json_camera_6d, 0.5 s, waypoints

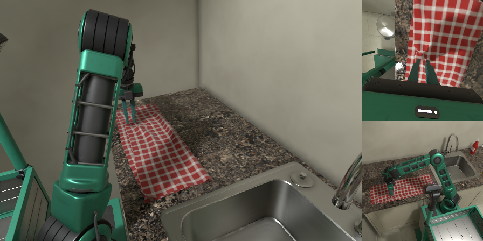R -234 -2 996, 0 87 50, 93 -18 33, 19. Camera 1444, -5 -86 -51
{"arm": {"position": [-0.234, -0.002, 0.996], "rotation": [-0.377, -0.460, 0.804, 0.926, -0.185, 0.329], "gripper": 0.019}}

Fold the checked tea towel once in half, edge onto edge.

{"arm": {"position": [-0.232, 0.034, 0.923], "rotation": [-0.377, -0.457, 0.806, 0.925, -0.233, 0.300], "gripper": 0.040}}
